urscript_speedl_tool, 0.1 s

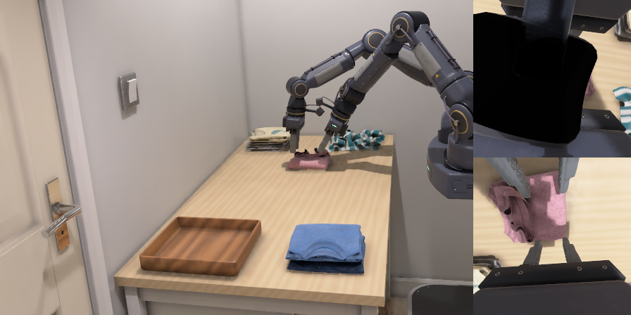R 167 559 1950, -9 100 3, -30 0 -95, 42. L 264 557 1923, -48 86 14, 27 0 96, 40. Base. Camera 634, -2 28 96, 100 8 0

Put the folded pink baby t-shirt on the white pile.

speedl(in_tool([0.006, 0.058, 0.073, 0.01, 0.08, -0.10]), a=5) # right
rq_move(158) # right
speedl(in_tool([-0.043, -0.053, 0.063, 0.00, 0.00, 0.00]), a=5) # left
rq_move(156) # left
set_base([0.000, 0.000, 0.00])
